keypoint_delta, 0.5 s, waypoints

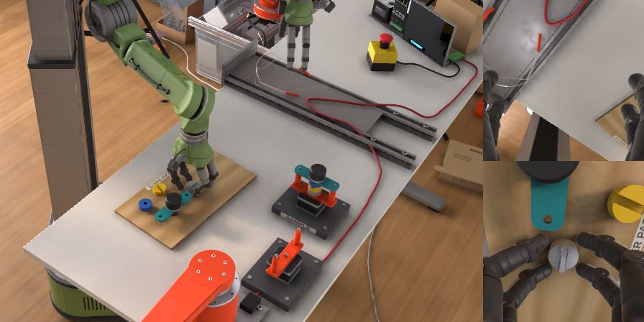R -41 1181 1211, 0 100 0, -86 0 51, 27, tips 18 -22 146, 18 21 147, -18 21 147, -18 -21 147. L 196 980 1520, 0 100 0, 10 0 -99, 126, tips 18 74 147, 18 -74 147, -18 -74 147, -18 74 147. Base. Camera 1207, 4 67 74, 100 -7 0

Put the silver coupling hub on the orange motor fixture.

R500500500484500509516500490t500509500i500489500m500490500r500510500 L500500500500500500500500500 B500500500
